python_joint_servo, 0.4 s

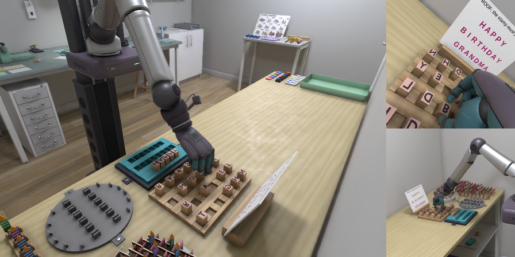R joints 15 64 0 75 59 11 -72, 704 -119 52, 0 0 -100, 100 3 0, 14, tips 16 26 124, 15 67 126, 7 43 74, -10 41 66, -21 40 59. Torso joints 751. Camera 1024 -537 503, -55 66 -51, 76 65 2
arm.servo_j([0.259, 1.111, 0.005, 1.303, 1.031, 0.197, -1.255])
arm.gripper.move(0.014)
arm.move_thumb(0.016, 0.026, 0.124)
arm.move_index(0.015, 0.067, 0.126)
arm.move_middle(0.007, 0.043, 0.074)
arm.move_ring(-0.010, 0.041, 0.066)
arm.move_little(-0.021, 0.040, 0.059)
torso.move(0.751)

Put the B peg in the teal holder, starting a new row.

arm.servo_j([0.281, 1.141, 0.043, 1.290, 1.032, 0.166, -1.284])
arm.move_middle(0.007, 0.043, 0.075)
arm.move_little(-0.021, 0.039, 0.059)
